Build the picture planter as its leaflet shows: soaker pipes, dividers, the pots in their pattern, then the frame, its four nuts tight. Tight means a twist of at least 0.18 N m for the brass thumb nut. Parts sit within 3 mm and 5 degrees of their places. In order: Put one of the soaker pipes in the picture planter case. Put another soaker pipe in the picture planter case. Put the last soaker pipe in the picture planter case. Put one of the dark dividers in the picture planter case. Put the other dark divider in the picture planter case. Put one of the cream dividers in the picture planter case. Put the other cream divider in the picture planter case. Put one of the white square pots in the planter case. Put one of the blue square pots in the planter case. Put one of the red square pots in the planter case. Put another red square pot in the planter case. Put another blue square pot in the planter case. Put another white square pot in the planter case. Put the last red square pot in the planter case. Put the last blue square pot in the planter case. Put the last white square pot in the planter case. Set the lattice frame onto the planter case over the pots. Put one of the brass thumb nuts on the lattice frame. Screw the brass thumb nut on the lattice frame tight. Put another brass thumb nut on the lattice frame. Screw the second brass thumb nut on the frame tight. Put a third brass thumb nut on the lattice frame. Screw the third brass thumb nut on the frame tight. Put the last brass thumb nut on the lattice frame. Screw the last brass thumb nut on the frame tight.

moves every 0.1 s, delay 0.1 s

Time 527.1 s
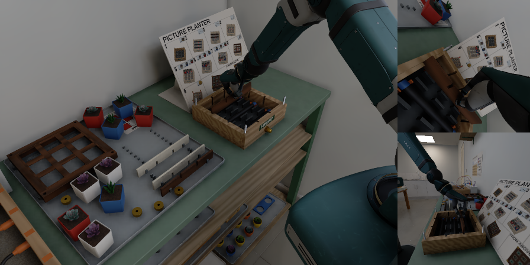C540 R530659493521594527430495571000t515538624i516554626m507545562e564544406

hold
R500502499500500500500
hold
hold
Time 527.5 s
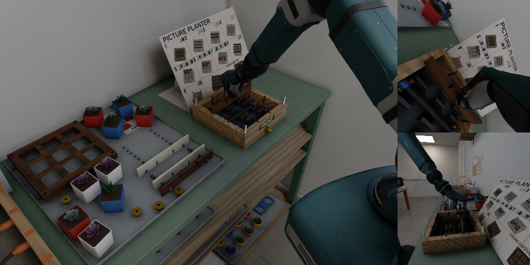C540 R531659493521594527430495571000t515538624i516555626m507545562e564544406

R500498500
R500495500
R500495500
hold
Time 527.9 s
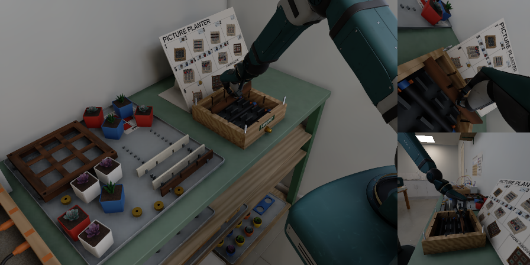C540 R531658493521594527430495571000t516538624i516554626m507545562e564543405

R499500501
R499502501
R500502500
R501502499
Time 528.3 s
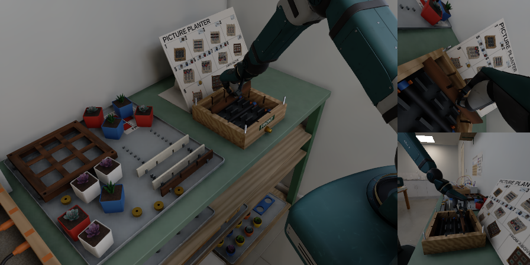C540 R530658493521594527430495571000t515538624i516554626m507545562e564544406

R500502499
R499503500
R499503500
hold
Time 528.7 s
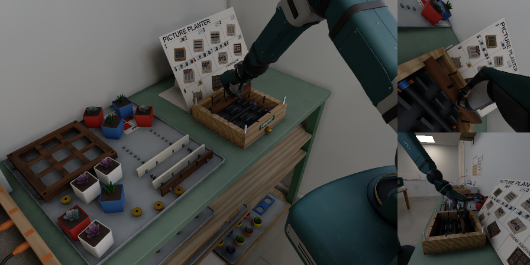C540 R530659493521594527430495571000t515538624i516555626m507545562e564545406

R500501499
hold
hold
hold
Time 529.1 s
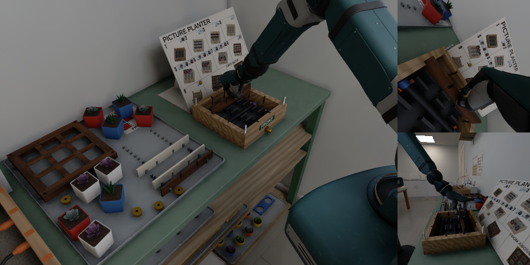C540 R530660493521594527430495571000t515538624i516555626m507545562e564545406

R501504499
R501508500
R501510500
R500511500
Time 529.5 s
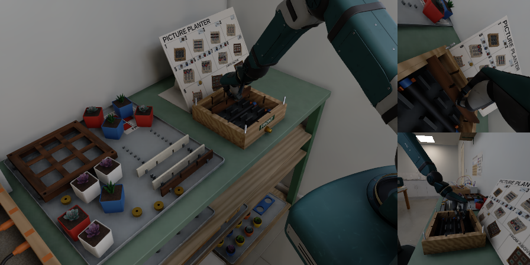C540 R531662493521594527430495571000t515538624i516555626m507545562e564546407

R500511499
R500511499
hold
R500505500
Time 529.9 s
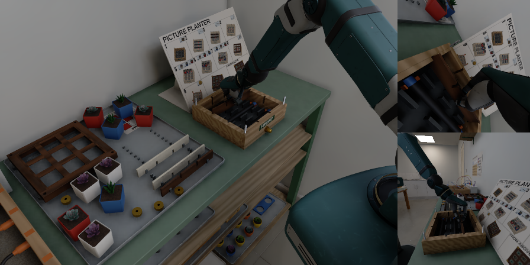C540 R531666493521594527430495571000t515538624i516554626m507545562e563549408

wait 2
R501501501
hold
R501507501
R501513500
R501512500
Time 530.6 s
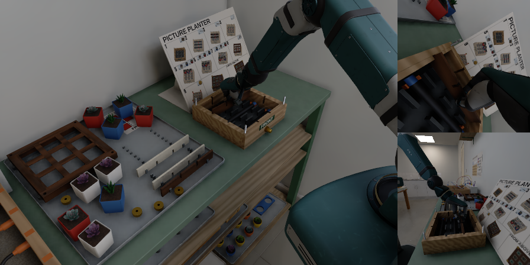C540 R531667493521594527430495571000t516538624i516554626m507545562e563550408

hold
hold
R501501501
hold
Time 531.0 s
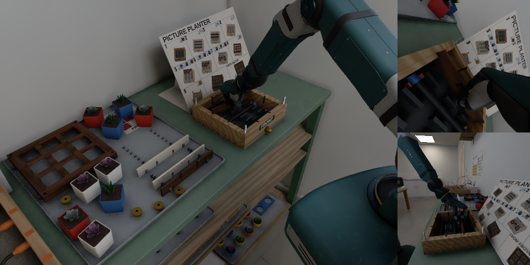C540 R531669493521594527430495571000t516538624i516554626m507545562e563551409

R501507501
R501513501
R501512501
Rt500508498i501492497
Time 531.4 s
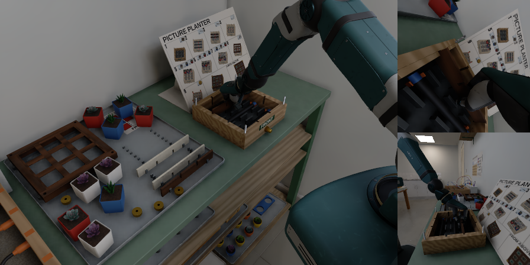C540 R531670493521594527430495571000t516539624i517554626m507545562e563553410

hold
hold
R501507501
hold
R502512501
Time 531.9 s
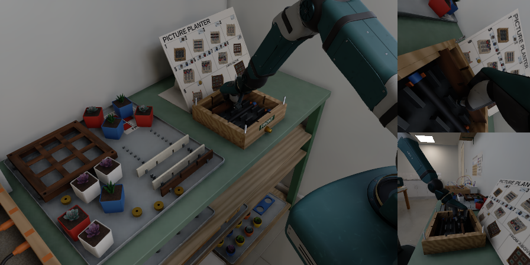C540 R531670493521594527430495571000t515539624i516554626m507546562e563553410

R502518501
R502519501
hold
R501519501499500500500
hold
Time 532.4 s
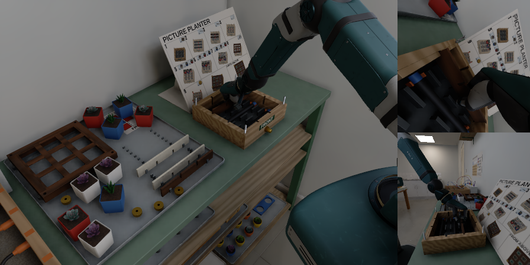C540 R531670493521594527430495571000t515539624i516554626m507546562e563553410

R501518501t501505498i501494498
R501515501t500502499i500498499
R502512501500500500500t500499500i500501500
R502508501t500497500i500503500m500500501
R502505501t500495500i499506500
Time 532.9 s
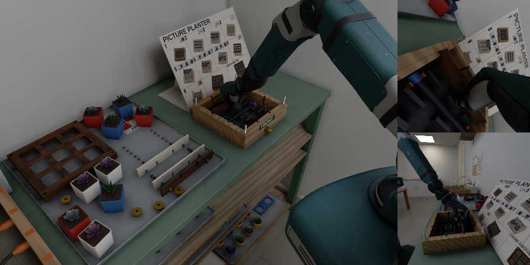C540 R531670493521594527430495572000t515539624i516554626m507546561e563553410

R501505501t500492501i499509500m500500503
Rt500491501i499509500m500498507
Rt500491501i499505500m500498510
Rt501491501i500501500m499498512
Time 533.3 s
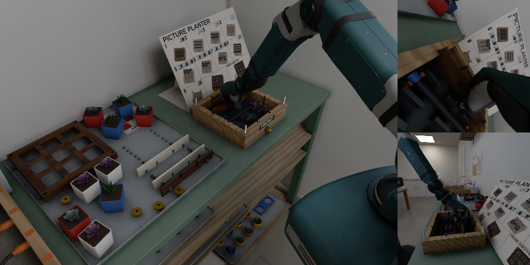C540 R531670494521594527431495572003t515535623i516562625m507545566e563553410

Rt501491502i500498500m499501505
Rt501491502m500500503
R501502499t501490503i500501500m500500501
R501490499t501490503
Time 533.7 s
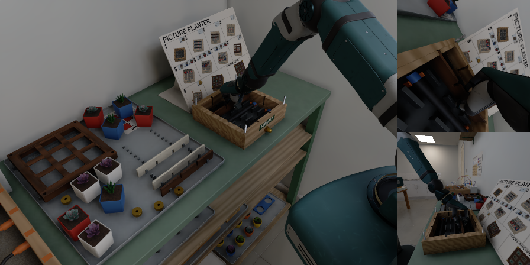C540 R531670494521594527430495572004t514533623i516562625m506544573e563553410

R500476497t502490502
R492466484499500502500t500502500
R484469468497501504500t500505499
R479479456495501505500
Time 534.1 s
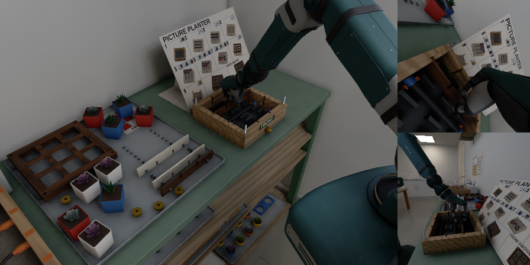C540 R529661489519595526431494572013t516525625i516563625m506544574e563542404

R476489451494500505500t500504499
R474496448494500505500
R474499447494500505500
R473500446494500505500
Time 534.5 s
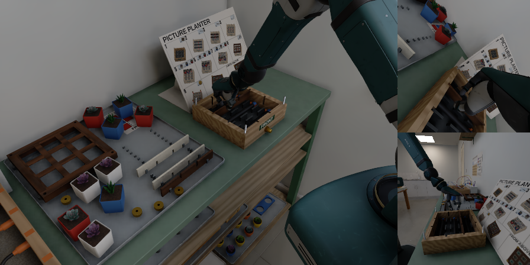C540 R519656469512597519431495573009t515530624i516563625m506544574e559533395

R473500446494499505500
R473500447494499505500
R473501447493498504500
R472501446493498504500
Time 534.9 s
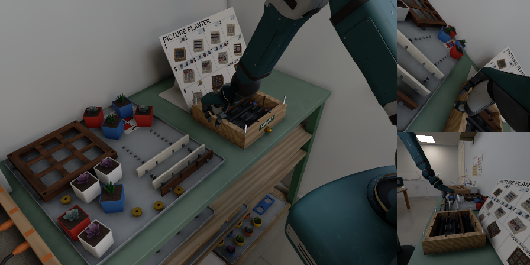C540 R509656447505599511431495572008t515530624i516563625m506544574e554528387

R472501446493498504500
R472503447493497503500
R474506449493497503500
R480513462495498502500
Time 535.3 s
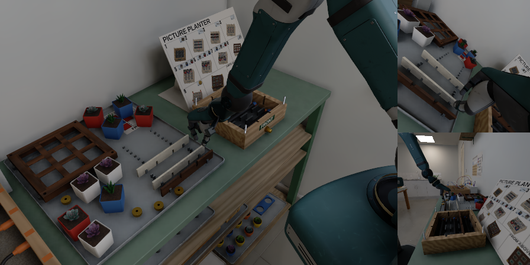C540 R498657424500600501428499570008t515530624i516563625m506544574e548526378

R487519476497498501500
R493514488
R497506495499500501500
hold
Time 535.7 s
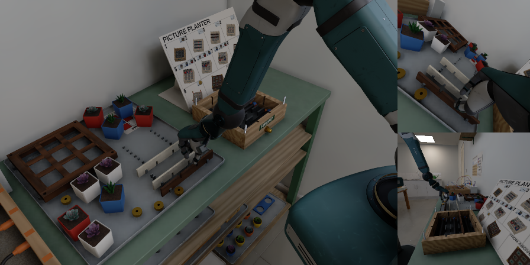C540 R493663416499600498427501568008t515530624i516563625m506544574e543529378

hold
R499512500
R498523500
R499524501
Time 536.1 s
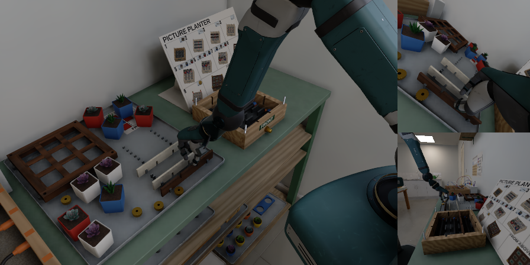C540 R493664415498600497427500569008t515530624i516563625m506544574e542530379

R499517501
R500509500
hold
hold
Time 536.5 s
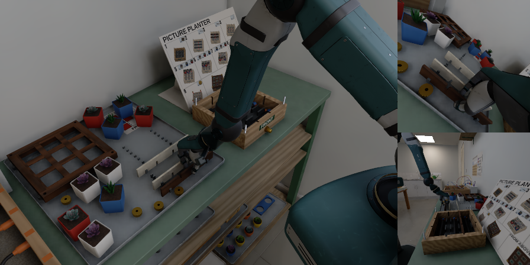C540 R493672415498600497427501568008t515530624i516563625m506544574e539536382

hold
Rt500504500i500496500
hold
Ri500495500
Rt499504500i500495500
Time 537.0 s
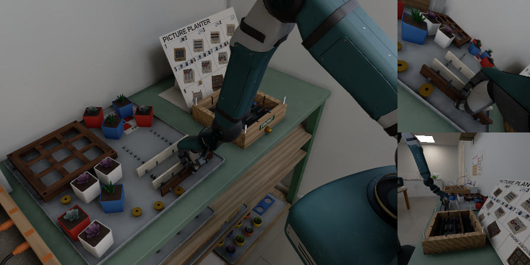C540 R493672415498600497427500568004t516533624i516560625m506544574e539536382

Rt499504500i500495500
Rt500504500i501495500
Rt500504500i501495500
Rt500501500i500498500
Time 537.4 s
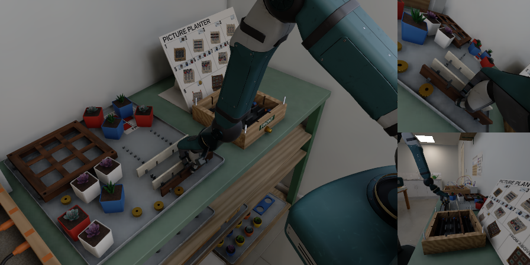C540 R493672415498600497427500568000t515537624i516556626m506544574e539536382

Rt501504498i501495498m500500499
Rt501508497i501492496m500500497
hold
Ri501492498m500500497
